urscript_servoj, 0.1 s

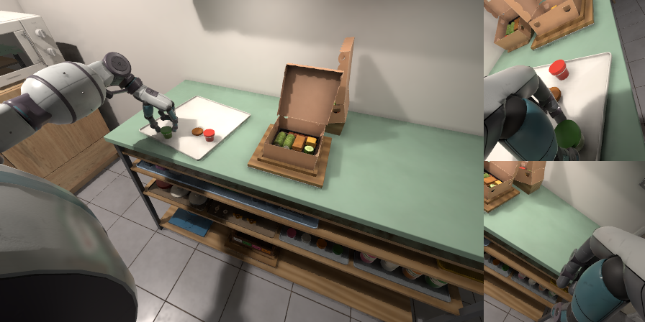R joints 149 81 -97 141 -96 70 -138, 522 -250 292, 1 0 -100, 93 38 1, 22, tips 21 36 153, 30 80 154, 6 79 154. L joints 2 71 37 81 108 -77 -67, 514 757 43, 0 -2 -100, -72 69 -2, 23, tips 21 -28 153, 22 -88 155, 9 -54 84. Torso joints 365. Base. Head 44 44. Camera 216 57 538, 52 50 -69, 69 -72 0
servoj([2.6006, 1.4160, -1.6886, 2.4684, -1.6744, 1.2271, -2.4120]) # right
rq_move(207) # right
set_thumb([0.021, 0.036, 0.153]) # right
set_index([0.030, 0.080, 0.154]) # right
set_middle([0.006, 0.079, 0.154]) # right
servoj([0.0322, 1.2407, 0.6407, 1.4059, 1.8857, -1.3375, -1.1757]) # left
rq_move(206) # left
set_thumb([0.021, -0.028, 0.153]) # left
set_index([0.022, -0.088, 0.155]) # left
set_middle([0.009, -0.054, 0.084]) # left
set_torso([0.365])
set_base([0.000, 0.000, 0.0000])
set_head([0.7668, 0.7669])

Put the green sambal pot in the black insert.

servoj([2.6007, 1.4169, -1.6885, 2.4686, -1.6741, 1.2270, -2.4127]) # right
set_thumb([0.021, 0.037, 0.153]) # right
servoj([0.0286, 1.2432, 0.6644, 1.4142, 1.8816, -1.3541, -1.1607]) # left
rq_move(237) # left
set_thumb([0.022, -0.033, 0.152]) # left
set_index([0.022, -0.082, 0.154]) # left
set_middle([0.009, -0.054, 0.081]) # left
set_base([0.000, 0.000, 0.0001])
set_head([0.7662, 0.7658])
